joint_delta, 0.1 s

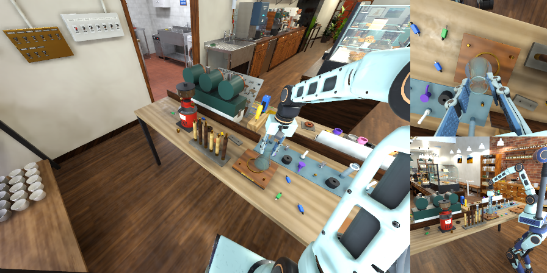R joints 8 24 22 102 -11 56 5, 501 77 166, 1 -1 -100, -22 97 -1, 37. Torso joints 322. Base. Head 25 44. Camera -6 170 662, 65 30 -69, 42 -91 0

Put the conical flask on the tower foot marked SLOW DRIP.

R478513502494497492525489
